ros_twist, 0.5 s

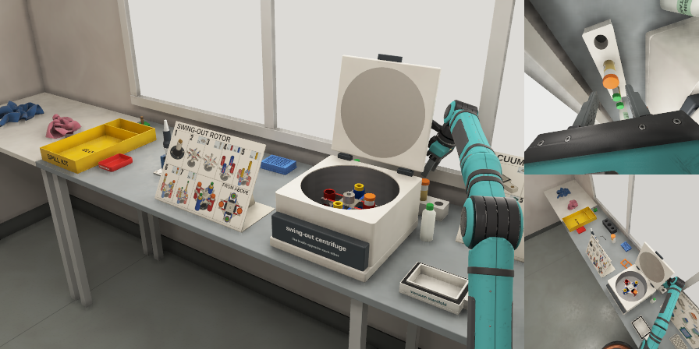R 769 595 982, -4 36 -93, -100 -10 0, 48. Base. Camera -731 -217 1773, 61 66 -44, 73 -69 -3

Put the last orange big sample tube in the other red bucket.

twist: {linear: {x: -0.003, y: 0.023, z: -0.075}, angular: {x: 0.00, y: 0.00, z: 0.00}}
gripper: {position: 0.049}
cmd_vel: {linear: {x: 0.000, y: 0.000}, angular: {z: 0.000}}
